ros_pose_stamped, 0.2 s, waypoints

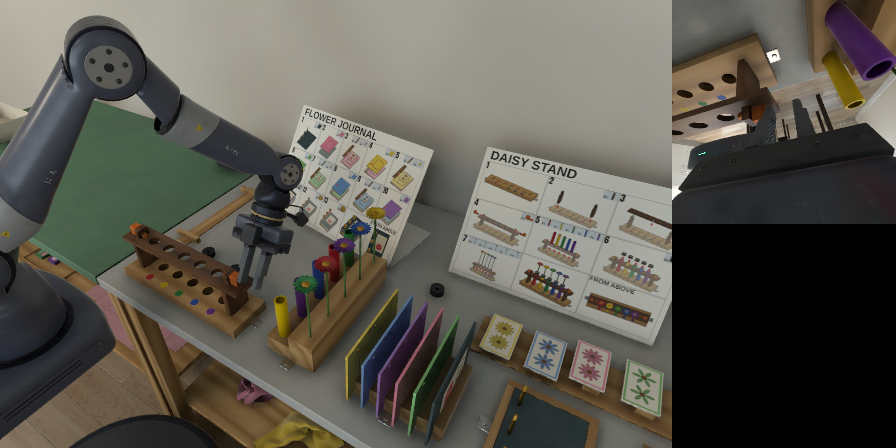R 372 -247 124, -55 -1 -83, 0 -100 1, 27. Base. Camera -54 -744 727, 66 45 -60, 55 -84 -2
pose: {position: {x: 0.3721, y: -0.2471, z: 0.1235}, orientation: {x: 0.957, y: -0.002, z: -0.290, w: 0.004}}
gripper: {position: 0.0269}
base: {forward: 0.0000, left: 0.0000, turn_left: 0.000}

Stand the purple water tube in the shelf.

pose: {position: {x: 0.3707, y: -0.2541, z: 0.1435}, orientation: {x: 0.957, y: -0.002, z: -0.290, w: 0.004}}
gripper: {position: 0.0262}
base: {forward: 0.0000, left: 0.0006, turn_left: 0.000}
